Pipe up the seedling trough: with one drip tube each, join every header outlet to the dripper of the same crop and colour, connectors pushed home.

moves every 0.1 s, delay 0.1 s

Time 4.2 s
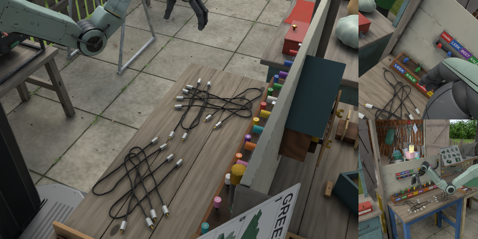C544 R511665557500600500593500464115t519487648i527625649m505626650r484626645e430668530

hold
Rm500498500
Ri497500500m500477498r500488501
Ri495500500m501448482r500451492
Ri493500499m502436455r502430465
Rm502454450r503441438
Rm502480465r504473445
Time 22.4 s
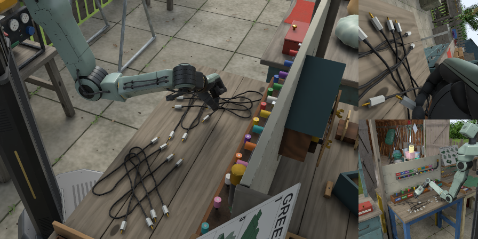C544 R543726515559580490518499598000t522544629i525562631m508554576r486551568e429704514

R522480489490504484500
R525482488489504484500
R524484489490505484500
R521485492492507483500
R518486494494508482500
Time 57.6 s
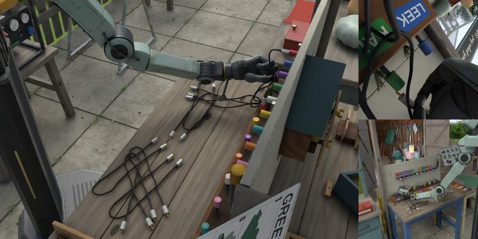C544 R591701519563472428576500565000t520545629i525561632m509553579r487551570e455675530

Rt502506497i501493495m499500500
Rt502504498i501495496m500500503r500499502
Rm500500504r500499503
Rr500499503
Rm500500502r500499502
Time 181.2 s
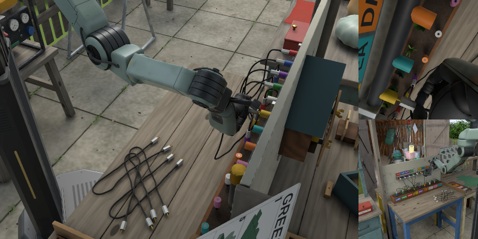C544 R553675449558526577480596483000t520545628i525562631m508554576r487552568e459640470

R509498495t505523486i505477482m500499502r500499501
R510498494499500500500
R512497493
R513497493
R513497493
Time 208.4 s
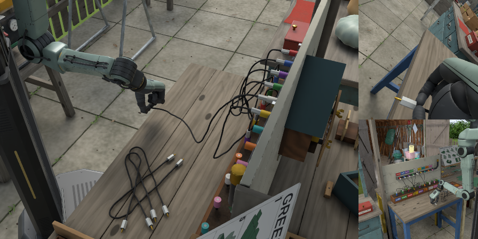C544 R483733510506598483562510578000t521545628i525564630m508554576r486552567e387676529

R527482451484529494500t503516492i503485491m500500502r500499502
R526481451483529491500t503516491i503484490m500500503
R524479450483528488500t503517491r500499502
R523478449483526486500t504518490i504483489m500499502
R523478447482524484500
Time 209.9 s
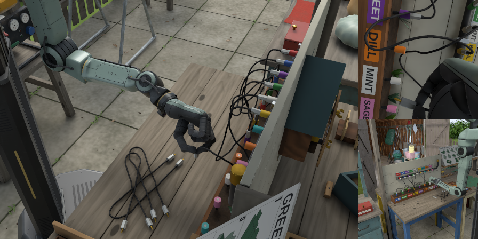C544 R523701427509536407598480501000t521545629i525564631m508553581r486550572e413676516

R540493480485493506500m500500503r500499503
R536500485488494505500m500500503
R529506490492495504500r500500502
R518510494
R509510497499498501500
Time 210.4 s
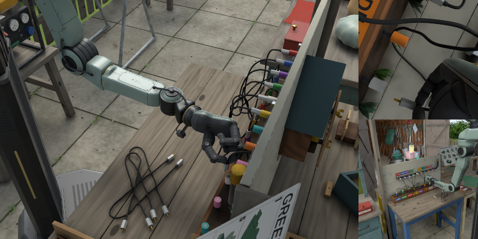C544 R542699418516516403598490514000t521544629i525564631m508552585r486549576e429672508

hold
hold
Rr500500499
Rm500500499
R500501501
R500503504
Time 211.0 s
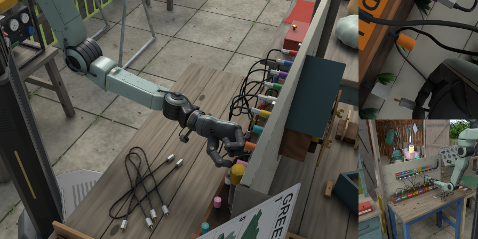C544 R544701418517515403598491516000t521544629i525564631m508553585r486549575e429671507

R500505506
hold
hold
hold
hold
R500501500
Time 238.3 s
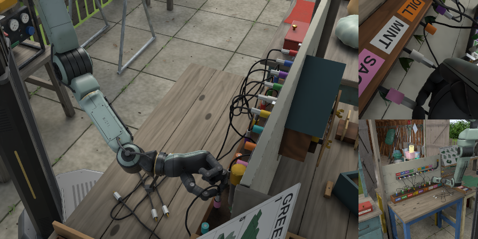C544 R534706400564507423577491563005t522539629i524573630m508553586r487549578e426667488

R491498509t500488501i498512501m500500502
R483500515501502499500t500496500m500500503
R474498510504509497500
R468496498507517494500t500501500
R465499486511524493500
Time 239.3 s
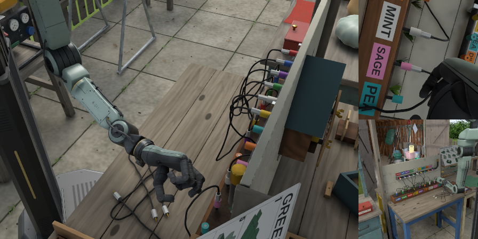C544 R506711397514532406596474505021t522529629i522585631m508553590r487548580e412675510

R496500500503505502500
R499502501503502503500
R500503502503501503500
R500502503504501502500
R499502503504501502500
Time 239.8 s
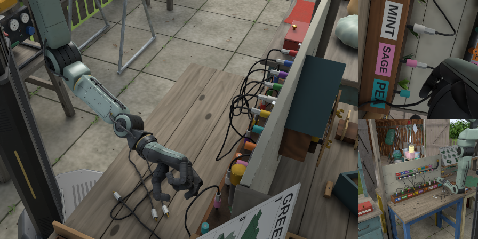C544 R505712398507538408597477498021t522529629i522585631m508553590r487548580e412675510

R498501501503501502500
R498501501502502502500
R499502501502503502500
R499502501503502502500
R498502501503502502500
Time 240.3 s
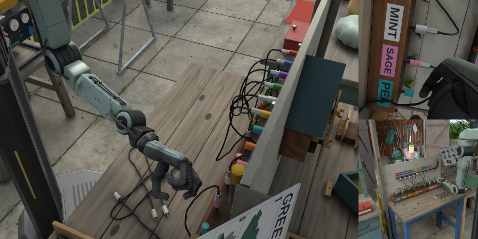C544 R504713399502543410598482494021t522529629i522585631m508553590r487548580e412675511

R498502501503502502500
R499501502503502502500
R499501502503503502500
R496504501507504505500
R493507502513506509500
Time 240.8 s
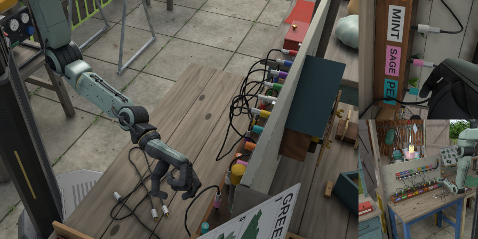C544 R502715400495550414598488487021t522529629i522585631m508553590r487548580e413675510

R491509503518507512500
R489510504521504514500
R487510505523501514500
R484510507524499515500
R480509508526495515500
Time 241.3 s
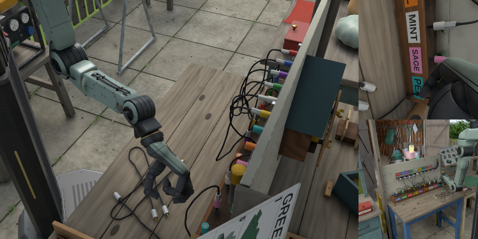C544 R495722404474575439597520484021t522529629i522585631m508553590r487548580e421673502

R476508509528491514500
R472508509529487512500
R469507509529484508500
R465507510529482504500
R462508510529481499500
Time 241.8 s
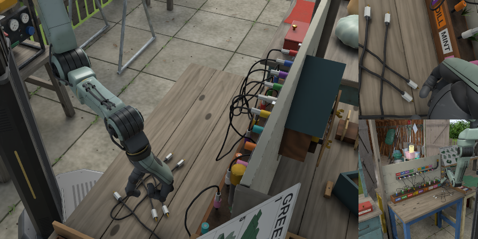C544 R479727411470592475589536526021t522529629i522585631m508553590r487548580e424667485

R459508510528481494500
R459508509525483490500
R464509508520486487500
R472513506515490489500
R484518504508495494500
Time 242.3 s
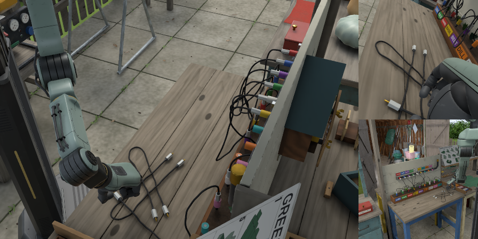C544 R460732417491599509579502562021t522529629i522585631m508553590r487548580e418660470

R494517502503499498500
R499510501501500500500
hold
hold
hold
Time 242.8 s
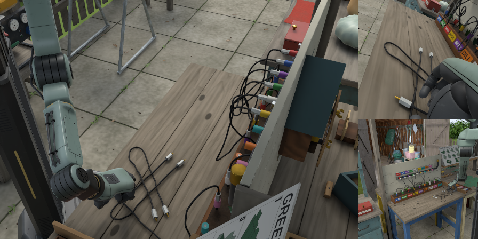C544 R459737418492599512578499563021t522529629i522585631m508553590r487548580e418659467

hold
R500508507i500499500
R500516513t500504500i500495500
R500517514t500505500i501495500
R500514511i501495500
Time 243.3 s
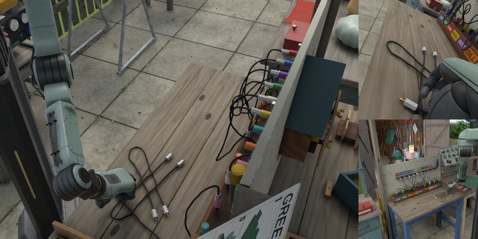C544 R459742422492599512578499563016t522531629i523581631m508553590r487548580e417661470

R499512507500501500500i500496500
R500510502t500501500i500497500
R500506499t500502500
R501503498t500499499i500498499
R503501497t501504498i501494498m500500497r500501498
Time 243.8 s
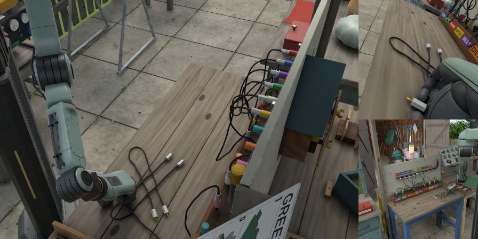C544 R459747424492599512579499562011t522535629i523577631m508553590r487548580e418661470

R504500495t500501500i500500499m500499500r500501500
R505499493t500503499i500498499m500500499r500500499
R505499493t500500501i500503501m500500501r500500501
R503500497
R501500499r500500501
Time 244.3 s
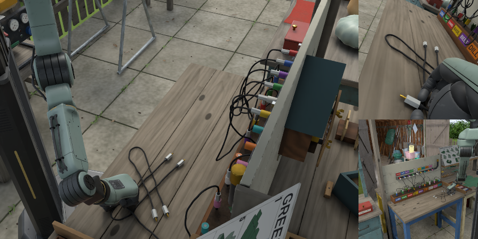C544 R461747421492599512579499562008t522537629i524575630m508553589r487549579e419658466

Ri499502501
Ri499502501
Rt500502500i500500501
Rt500505500i501496501
R501501500
Ri500495500
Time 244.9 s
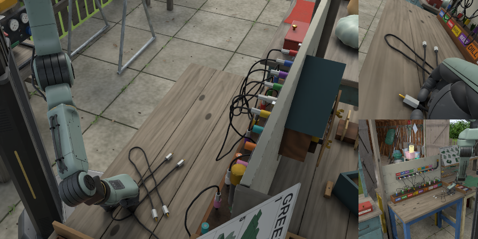C544 R461746421493599512579498562005t522539629i524574631m508553589r487549580e420658466

Rt500502500i499500500
Rt500502500
Rt500503500
Rt500503500i500501500
Rt500504500
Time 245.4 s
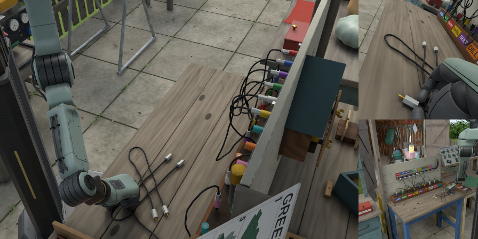C544 R461746421493599512578498562001t523543629i524573630m508553589r487549580e420658466

hold
Rt500504500
Rt500502498i500497499
Rt500502498m500500499r500500498
Ri500496499m500500498
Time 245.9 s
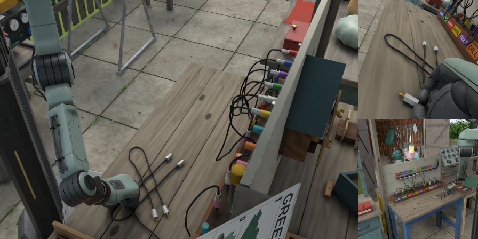C544 R461747421492599512579499562000t523548628i524573630m508553589r487549580e420658466

Rt500501499m500500497r500500498
Rt500502499i500497499r500500498
Rt500503499i500496499m500500498
Rt501504498i501496499r500500498
Ri501495499m500500499
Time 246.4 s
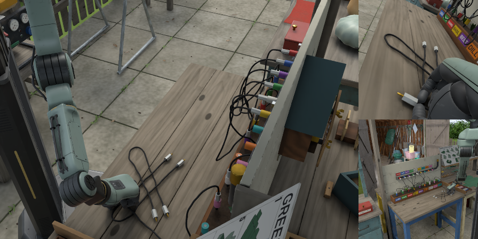C544 R461747421492599512579499562000t522548628i524571629m508553586r487549576e420658466

Rt501505497i501495498m500500499
Rt501506497
Rt501507497i501494498m500500499
R499500500i501494498r500501499
R499497500t501508496i501493498m500500499
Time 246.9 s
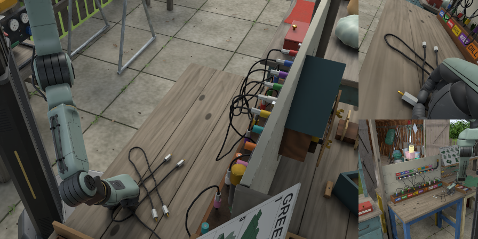C544 R461747421492599512579499562000t523549628i525569629m508553584r487549575e420658466

R500494500t500505498i500496499
R500490500t500502499i500498499
R500488500i500498499m500500501r500499501
R500492501
hold
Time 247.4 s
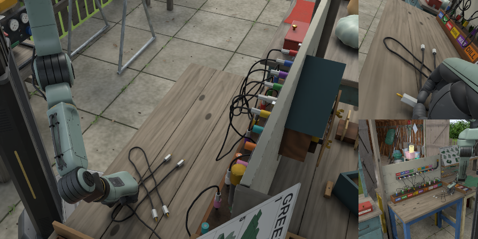C544 R461742421492599512579499562000t522549628i524569630m508553584r487549575e419659468

hold
hold
R501488499
R503477499500502502500
R509472497500508509500
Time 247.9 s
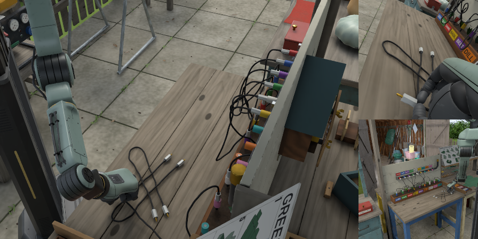C544 R462737421491599512579500561000t522549628i524569630m508553585r487549575e419660470

R516472496501515517500
R522474494500520521500
R526476493498524522500
R527477493496526521500
R525478494495527519500
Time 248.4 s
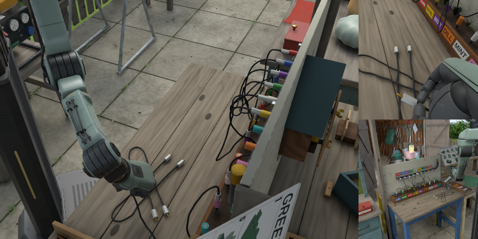C544 R472723418461590520591533526000t522549628i524569630m508553585r487549575e428658470

R524478494493528517500
R524478494491529515500
R524478494490530513500
R524479494490530511500
R524480494489531509500
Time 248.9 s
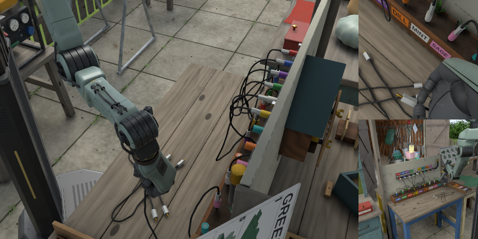C544 R485710415451581532576557470000t522549628i524569630m508553585r487549575e438655471

R524479494488531507500
R523479495487531505500
R523479495487531504500
R522479495487530502500
R522479495486530500500
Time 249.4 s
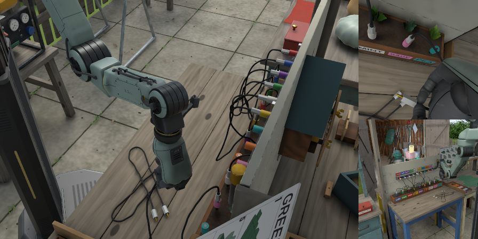C544 R499699412465586537537549421000t522549628i524569630m508553585r487549575e446652473

R522479496485530499500
R523479496484530497500t501503499m500500501r500500501
R522479496484529495500
R522479497484529493500t501504499i501497499
R522479497483528491500t501504498
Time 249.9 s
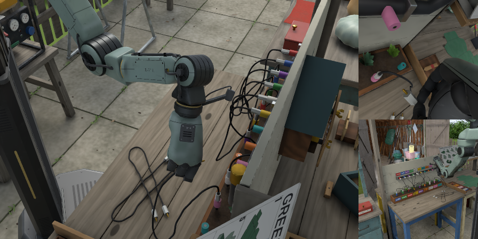C544 R512687409491597523487521403000t523551627i525568629m508553585r487549576e454650478

R522480497483526490500i500496499m500500499r500500499
R520482497485522490500t500504498i500496498
R512489498491512494500t500504498i500495498
R504498500t500505498i501495498
R500501500500501500500t501506497i501494497r500501499
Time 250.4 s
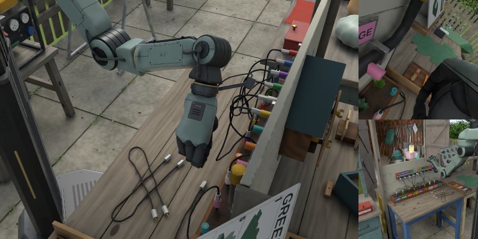C544 R521680406508600502459505409000t523552627i525567629m508553584r487549575e458649482

Rm500500498r500501498
Rt500502499i500498499m500500496r500500497
Rt500499500i500501500r500501497
Rm500500497
Rm499500500
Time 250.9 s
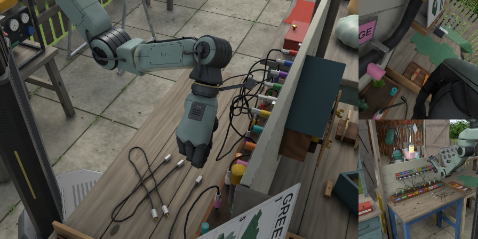C544 R521680406508600502458505409000t523551628i525568630m509553580r486550572e459648482

Rt501506497i501494497m500500501r500499501
R500498500t502511495i502490495m500500502
R499491502500498500500t501503498i501496498m500500503r500499503
R497487504501494499500t500489502i499508500m500500506r500499505
R492502509503485498500t499478501i497517501m500500507r500499507
R486521514504477497500m500500503
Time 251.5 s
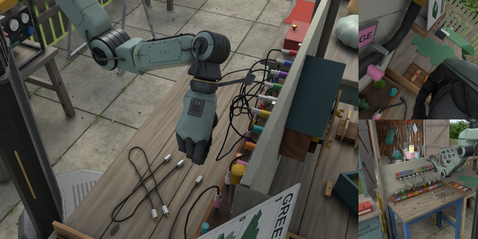C544 R521677408509600504465506407000t523547628i525570629m508552585r487549576e455651483

R482532519504471497500t499486501m500500503
R479535523503468496500t500495500
R477538527501468495500
R476540530500468495500
R475543532499468495500
